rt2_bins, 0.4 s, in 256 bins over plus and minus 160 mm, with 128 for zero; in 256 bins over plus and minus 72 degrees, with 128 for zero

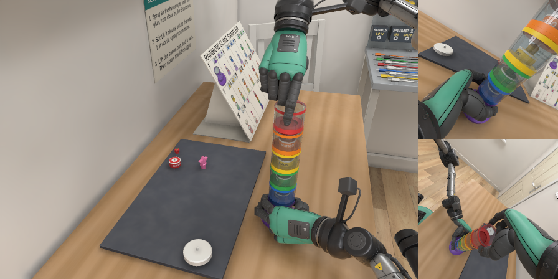R 442 -101 273, 0 -2 -100, 24 97 -2, 32, tips 14 15 124, 16 79 125, 6 45 63, -10 43 56, -22 42 51. L 445 -114 39, 9 -93 -36, -99 -10 2, 39, tips 14 -16 124, 25 -68 125, 6 -73 125, -10 -44 55, -22 -42 51. Base. Camera 536 456 558, 9 -84 -53, -100 -7 -4

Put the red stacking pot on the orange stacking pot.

0 128 128 128 129 128 50 211 128 128 128 128 128 128 128 128 128 128 128 128 128 128 128 128 128 128 128 128 128 190 128 128 128 128 128 128 128 128 128 128 128 128 128 128 128 128 128 128
